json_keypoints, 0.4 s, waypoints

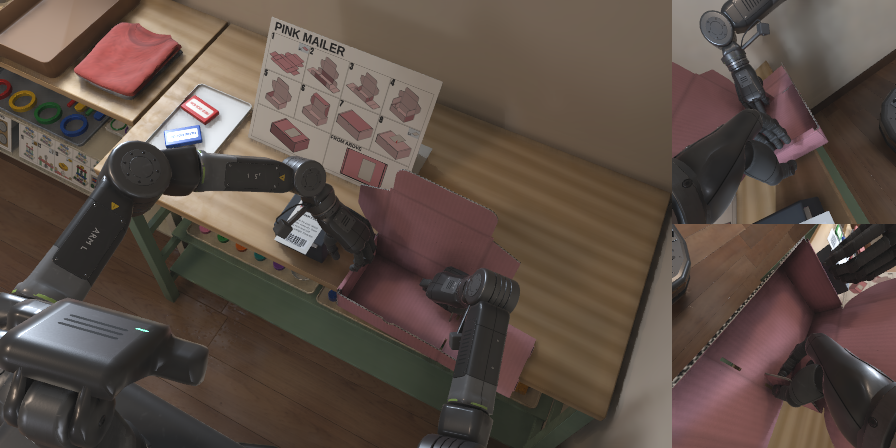R 583 -220 766, 23 -23 -94, 14 97 -20, 29, tips 13 26 125, 20 39 114, 3 102 125, -9 34 99, -27 73 109. L 543 8 837, 0 0 -100, 1 100 0, 26, tips 15 -26 124, 22 -67 126, 4 -67 125, -12 -68 121, -27 -70 109. Base. Camera -8 -250 1924, 48 24 -84, 47 -88 1
{"right": {"points": [554.6, -192.0, 878.9, 579.4, -243.5, 770.6, 586.2, -196.0, 760.6], "thumb": [12.9, 26.3, 125.4], "index": [19.9, 38.7, 113.5], "middle": [2.8, 101.8, 125.0], "ring": [-9.1, 34.2, 99.0], "little": [-27.3, 73.5, 108.8]}, "left": {"points": [543.1, 7.6, 956.7, 543.2, 30.9, 836.7, 542.8, -15.5, 836.7], "thumb": [15.2, -25.9, 124.3], "index": [21.6, -67.5, 125.8], "middle": [4.2, -67.2, 125.2], "ring": [-12.1, -67.8, 121.2], "little": [-27.2, -70.1, 109.2]}, "base": [0.0, 0.0, 0.000]}

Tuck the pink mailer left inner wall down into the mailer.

{"right": {"points": [554.0, -193.0, 873.0, 578.8, -237.2, 763.0, 583.2, -205.5, 756.1], "thumb": [11.1, 44.2, 120.5], "index": [20.9, 33.3, 109.9], "middle": [10.0, 91.6, 127.6], "ring": [-8.4, 30.5, 94.2], "little": [-27.3, 73.5, 108.7]}, "left": {"points": [543.2, 7.6, 940.7, 543.3, 30.7, 820.7, 542.8, -15.3, 820.7], "thumb": [15.3, -25.8, 124.3], "index": [21.5, -67.4, 125.8], "middle": [4.1, -66.7, 125.2], "ring": [-12.9, -67.4, 121.9], "little": [-26.6, -69.8, 109.2]}, "base": [-0.1, -0.1, 0.000]}
